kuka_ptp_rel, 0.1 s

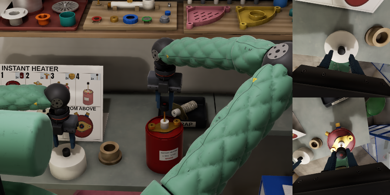R joints -51 143 46 102 -63 68 -132, 786 -222 266, 0 1 -100, 0 -100 -1, 30. L joints 88 43 -95 113 -94 85 -109, 702 127 115, 0 0 -100, 1 -100 0, 50. Torso joints 637. Camera -481 -396 1182, 81 15 -57, 17 -98 -2

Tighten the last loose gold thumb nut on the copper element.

R: PTP_REL {A1 -0.79, A2 0.15, A3 -0.47, A4 0.18, A5 -0.68, A6 -1.09, A7 0.32}
R: GRIP(0.0)
L: PTP_REL {A1 0.06, A2 0.01, A3 0.03, A4 0.03, A5 0.06, A6 0.05, A7 0.01}
SET_torso({t1 -0.9})
